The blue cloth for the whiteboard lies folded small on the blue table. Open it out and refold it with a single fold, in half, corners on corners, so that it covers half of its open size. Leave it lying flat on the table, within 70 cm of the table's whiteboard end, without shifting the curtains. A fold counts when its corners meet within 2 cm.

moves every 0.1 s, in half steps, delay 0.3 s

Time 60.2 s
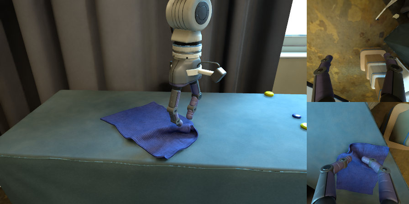C525 R518565363500600500430500428021t500479646i500517647e542464326 L289524301500600500578500563126t500575646i500426647e334465258

R505500489500508500500t500517493i500477488
R505502489502508499500t500499502i500504502
R505502489502508499500t500494503
R503502488500508500500i500510504
hold
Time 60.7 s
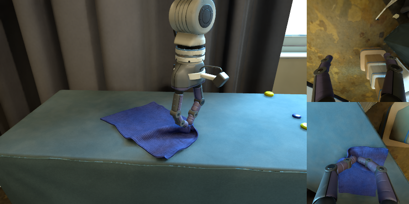C525 R519566361500600499425500434000t500491643i500504642e542464324 L289524301500600500578500563126t500575646i500426647e334465258

hold
hold
R500512497
R500526497
R500530497
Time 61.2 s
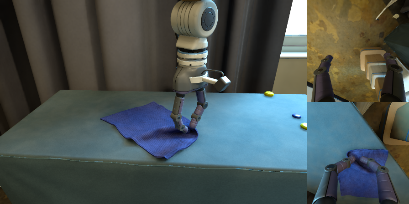C525 R520568359500600500422500438011t500485646i500513647e543464324 L289524301500600500578500563126t500575646i500426647e333465258

R499526498
R500520497
R500514497
R500506497
hold
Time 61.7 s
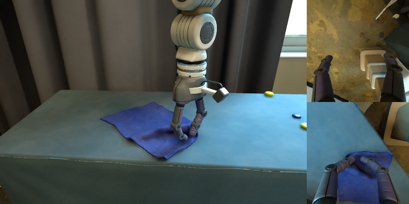C525 R520574359500600499422500438011t500485646i500514647e541465327 L289524301500600500578500563126t500575646i500426647e334465258

hold
R513502493t500493501i500508501
R526502491t500487501i500515501 L502498496
R535502487500500500500t500485501i500516501
R537500486t500485501i500515501
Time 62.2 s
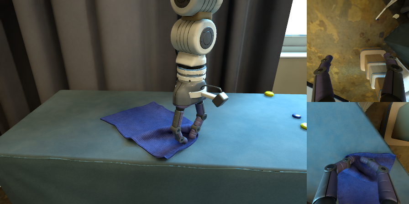C525 R520576359500600500422500438011t500485646i500514646e540466327 L289524300500600500578500563126t500575646i500426647e334465258

R537500486t500487501i500513501
R535498487t500492501
R525478490t500507499i500493499
R510456493502496499500t500522494i500472492
R499456498502474499500t500505500i500496500
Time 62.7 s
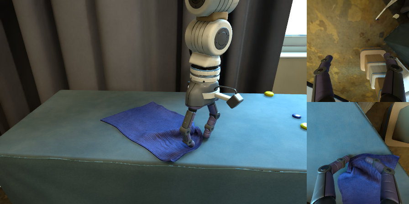C525 R527576358499600500422499438042t500469646i500528646e543464324 L289524301500600500578500563126t500575646i500426647e334465258

R496468501500448500500t500504499i500494499e506500491
R494476502500434500500t500492503i500510504
R494478502500432500500i500506502
R496480501499432498500
R494482499500430500500
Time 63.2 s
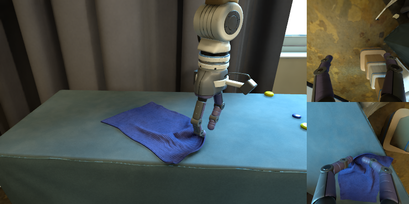C525 R530568357500600500435500424023t500479645i500519644e546461319 L289524300500600500578500563126t500575646i500426647e333465258

R493488500500430500500
R494492502500430500500
R496496501500432500500
R496496501500432500500
R494496502500430500500
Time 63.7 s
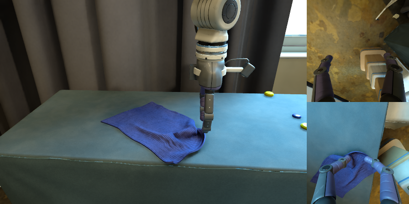C525 R528564358500600500494500400033t500474646i500524646e546460319 L289524301500600500578500563126t500575646i500426647e334465258

R496496501500434500500e497506507
R497496500501460502500
R498496497503484500500
hold
hold
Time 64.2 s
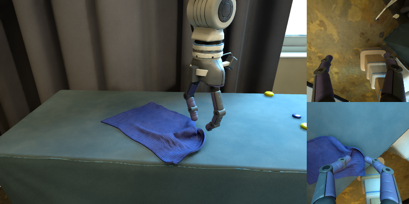C525 R527564359500600499554499416033t500474646i500525646e545460320 L289524301500600500578500563126t500575646i500426647e334465258

R503502498500472500500t500505500i500496500
R503508498500440500500
R503510498500428500500t500505500i500496500
R503508498500428500500t500504499i500495499
R503508498500428500500t500511496i500485495
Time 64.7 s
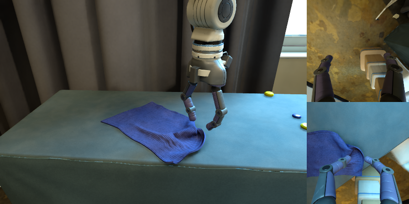C525 R527564359500600500566500425032t500475646i500524646e545459320 L289524301500600500578500563126t500575646i500426647e334465258

R503508498500430500500t500504499i500495499
R502504499500454500500t500497501i500503501
Ri500507503
hold
hold
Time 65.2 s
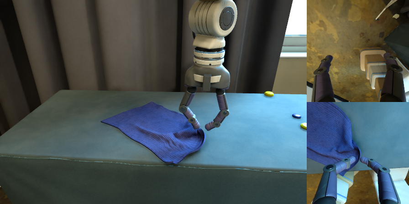C525 R528568359500600500598500482009t500487644i500512644e544459322 L289524301500600500578500563126t500575646i500426647e334465258

R500518497501500502500
R500536497502500503500
R500534497
R499522496
R500510497
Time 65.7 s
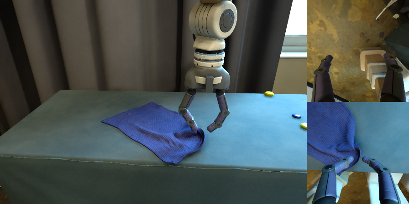C525 R528569359499600500599501489021t500481646i500519647e543460323 L289524301500600500578500563126t500575646i500426647e334465258

R500500497
hold
hold
Rt500504500i500495500
hold
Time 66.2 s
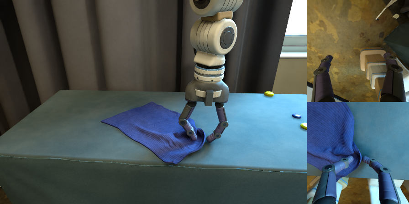C525 R528575359498600500599502489021t500480646i500519647e542462325 L289524301500600500578500563126t500575646i500426647e334465258

Rt500504500i500495500
Rt500505500i500495500
Ri500495500
Rt500505500i500495500
Rt500505500i500495500
Rt500505500i500495500
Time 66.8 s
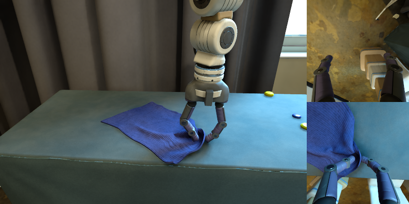C525 R528575359498600500599502489011t500485646i500513647e542462325 L289524301500600500578500563126t500575646i500426647e334465258

Rt500505500i500495500
Rt500506500i500494500
Rt500502499i500492499
Rt500509496i500487494
Rt500523488i500469481
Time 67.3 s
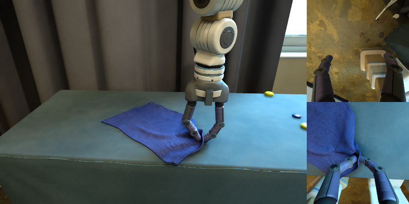C525 R528575359498600500599502489001t500490647i500508648e542462325 L289524301500600500578500563126t500575646i500426647e334465258

Rt500534479i500456466
Rt500536476i500453461
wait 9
R499496498
R498488497
R496478498
R494470499
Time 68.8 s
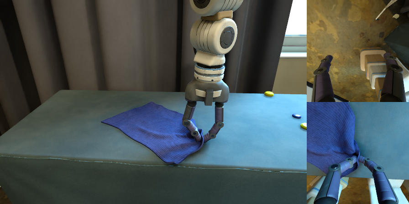C525 R528575359498600500599502489000t500491647i500507648e542462325 L289524301500600500578500563126t500575646i500426647e334465258

R493472497
R496482498
hold
R499496498
hold
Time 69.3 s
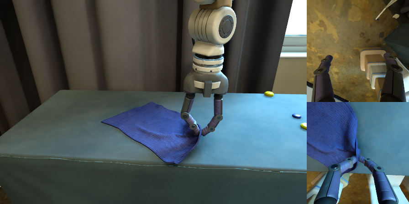C525 R527570359498600501599502489000t500491647i500507648e543460323 L289524301500600500578500563126t500575646i500426647e334465258

R499494498500502500500e502508499
R504478505499516498500
R508460511499530498500
R511450515499536498500
R509450513499538498500
R511450515499542498500
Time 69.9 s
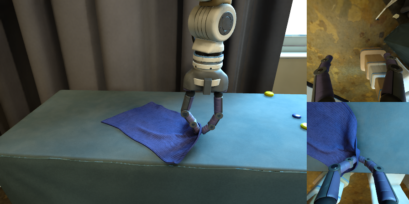C525 R527568360499600500599501485000t500491647i500507648e544460322 L289524301500600500578500563126t500575646i500426647e334465258

R511454515500540500500
R506470508500524500500
hold
R499496498
hold
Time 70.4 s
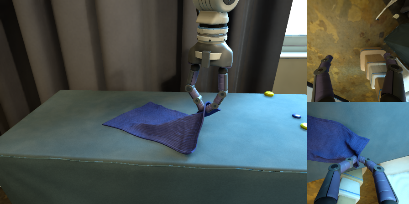C525 R530556364499600500587500451000t500491647i500507648e545458320 L289524301500600500578500563126t500575646i500426647e334465258

hold
hold
hold
hold
R520512508502510499500
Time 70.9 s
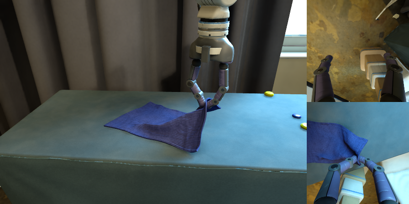C525 R530555365500600500585500448000t500491647i500507648e545458320 L289524301500600500578500563126t500575646i500426647e334465258

R542528517502520499500
R546540516500522500500
R539544506500516500500
R532546499502512499500
R524544495502508499500
R513540491
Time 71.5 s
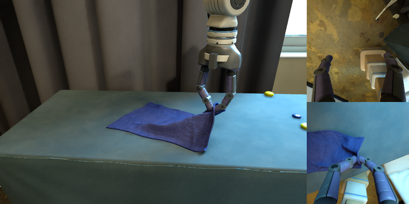C525 R537560368500600499579500439000t500491647i500507648e543460323 L289524301500600500578500563126t500575646i500426647e334465258

R509534489502502499500
R504520492
hold
hold
hold
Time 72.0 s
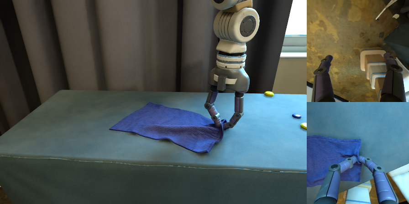C525 R542573367500600500575500434000t500491647i500507648e541464327 L289524301500600500578500563126t500575646i500426647e333465258

Rt500531479i500457466
Rt500513491i500478485
Rt500491498i500507497
Rt500484500i500518499
Rt500482501i500521500
Rt500489501i500515501
